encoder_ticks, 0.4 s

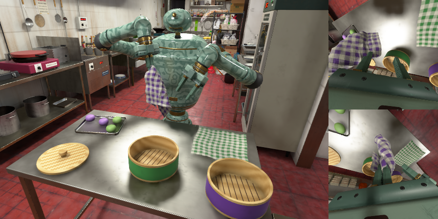R joints 116 28 -77 104 135 -108 69, 471 -41 329, 19 26 -95, -71 70 5, 2. L joints 80 44 -51 113 121 -105 69, 498 127 242, 20 -48 -85, 51 80 -33, 60. Torso joints 275. Base. Camera 1354 280 554, -87 -25 -42, -28 96 1
3366,2363,1175,3233,3588,817,2836,2,2955,2547,1470,3336,3422,852,2829,60,275,0,0,2048

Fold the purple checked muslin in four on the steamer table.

3456,2300,1107,3104,3759,700,2838,5,2835,2624,1562,3468,3304,934,2659,60,275,0,0,2048
